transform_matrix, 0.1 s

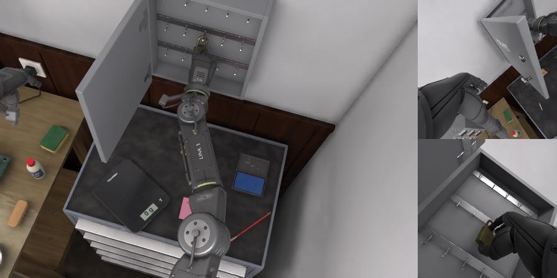R 846 -81 451, 79 15 -60, 61 -3 79, 14, tips 13 27 104, 12 70 106, 5 37 53, -8 36 47, -19 35 43. L 526 220 575, 0 0 -100, -100 0 0, 81, tips 13 10 103, 18 -89 104, 3 -89 105, -11 -90 102, -24 -88 86. Camera 170 -210 1351, 45 4 -89, 26 -96 9
right matrix: -0.104 0.606 0.788 0.846 0.988 -0.026 0.150 -0.081 0.112 0.795 -0.597 0.451; gripper: 0.014; thumb: 0.013 0.027 0.104; index: 0.012 0.070 0.106; middle: 0.005 0.037 0.053; ring: -0.008 0.036 0.047; little: -0.019 0.035 0.043
left matrix: 0.000 -1.000 -0.001 0.526 -1.000 0.000 -0.001 0.220 0.001 0.001 -1.000 0.575; gripper: 0.081; thumb: 0.013 0.010 0.103; index: 0.018 -0.089 0.104; middle: 0.003 -0.089 0.105; ring: -0.011 -0.090 0.102; little: -0.024 -0.088 0.086

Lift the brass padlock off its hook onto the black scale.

right matrix: -0.103 0.606 0.789 0.846 0.988 -0.026 0.150 -0.081 0.111 0.795 -0.596 0.451; gripper: 0.000; thumb: 0.015 0.044 0.097; index: 0.015 0.053 0.103; middle: 0.005 0.038 0.053; little: -0.018 0.035 0.043
left matrix: 0.000 -1.000 0.000 0.525 -1.000 0.000 -0.001 0.220 0.001 0.000 -1.000 0.575
